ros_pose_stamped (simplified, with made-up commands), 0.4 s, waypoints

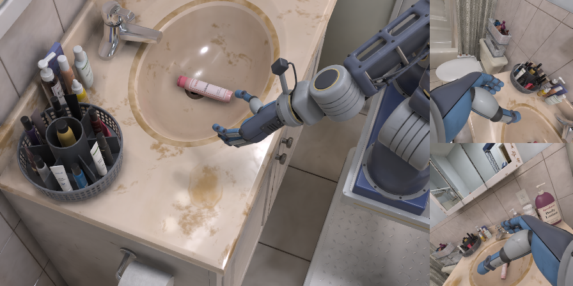R 526 -209 1129, 21 97 -15, 98 -21 -1, 81, tips 13 -10 103, 18 89 104, 3 90 105, -11 90 102. L 548 303 1109, 81 -38 -46, -19 -90 40, 60, tips 13 -3 105, 18 -76 105, 3 -76 105, -10 -77 102. Camera 331 892 2070, 20 -46 -86, -93 -38 -1
right_pose: {position: {x: 0.5265, y: -0.2090, z: 1.1294}, orientation: {x: -0.592, y: -0.472, z: -0.506, w: 0.413}}
right_gripper: {position: 0.0806}
right_thumb: {thumb_x: 0.0125, thumb_y: -0.0103, thumb_z: 0.1033}
right_index: {index_x: 0.0178, index_y: 0.0890, index_z: 0.1043}
right_middle: {middle_x: 0.0033, middle_y: 0.0896, middle_z: 0.1053}
right_ring: {ring_x: -0.0106, ring_y: 0.0899, ring_z: 0.1022}
left_pose: {position: {x: 0.5481, y: 0.3029, z: 1.1090}, orientation: {x: 0.854, y: 0.011, z: 0.469, w: 0.226}}
left_gripper: {position: 0.0603}
left_thumb: {thumb_x: 0.0126, thumb_y: -0.0030, thumb_z: 0.1046}
left_index: {index_x: 0.0177, index_y: -0.0761, index_z: 0.1052}
left_middle: {middle_x: 0.0034, middle_y: -0.0756, middle_z: 0.1054}
left_ring: {ring_x: -0.0105, ring_y: -0.0766, ring_z: 0.1021}

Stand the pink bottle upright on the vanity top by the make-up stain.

left_pose: {position: {x: 0.6170, y: 0.2302, z: 1.0308}, orientation: {x: 0.880, y: 0.003, z: 0.298, w: 0.369}}
left_gripper: {position: 0.0601}
left_thumb: {thumb_x: 0.0127, thumb_y: -0.0023, thumb_z: 0.1049}
left_index: {index_x: 0.0177, index_y: -0.0756, index_z: 0.1046}
left_middle: {middle_x: 0.0034, middle_y: -0.0754, middle_z: 0.1054}
left_ring: {ring_x: -0.0105, ring_y: -0.0768, ring_z: 0.1023}
